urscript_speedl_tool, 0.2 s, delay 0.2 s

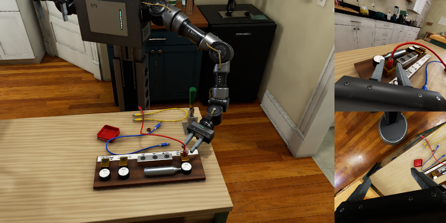R -494 385 1140, 0 100 0, 96 0 -27, 110. L 101 797 755, -61 24 -76, -78 0 63, 32. Camera 879, 1 62 78, 100 -1 0

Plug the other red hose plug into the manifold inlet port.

speedl(in_tool([0.000, 0.000, 0.000, 0.00, 0.00, 0.00]), a=5) # right
rq_move(0) # right
speedl(in_tool([0.141, 0.071, -0.121, -0.83, -0.54, 0.40]), a=5) # left
rq_move(180) # left
